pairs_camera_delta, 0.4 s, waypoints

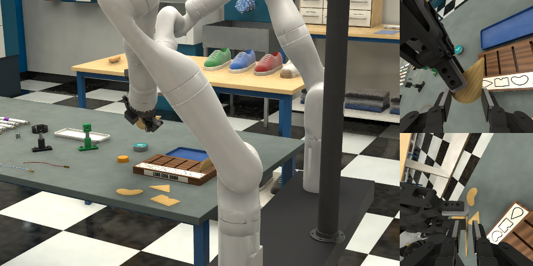R -151 -66 1914, -22 89 -41, -10 39 91, 18. L -162 -35 1878, -9 38 92, 73 65 -20, 44. Camera 672, -1 -96 -28

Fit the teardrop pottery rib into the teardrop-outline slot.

R: position x=-1 y=+4 z=-2 grip=-18 | L: position x=+0 y=+0 z=+0 grip=-4
